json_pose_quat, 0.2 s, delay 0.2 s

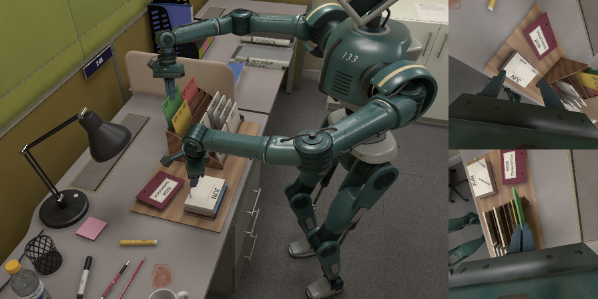R 603 -315 261, 6 34 -94, 84 -53 -14, 2. L 606 76 229, 8 -34 -94, -3 -94 33, 70. Base. Camera 703 883 1047, -18 -72 -67, -96 26 -2
{"right": {"position": [0.603, -0.315, 0.261], "rotation": [0.139, -0.867, -0.467, -0.110], "gripper": 0.002}, "left": {"position": [0.606, 0.076, 0.229], "rotation": [0.170, 0.985, -0.008, 0.041], "gripper": 0.070}, "base": [0.000, 0.000, 0.000]}

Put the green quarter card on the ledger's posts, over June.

{"right": {"position": [0.589, -0.293, 0.329], "rotation": [0.018, -0.856, -0.486, -0.176], "gripper": 0.000}}
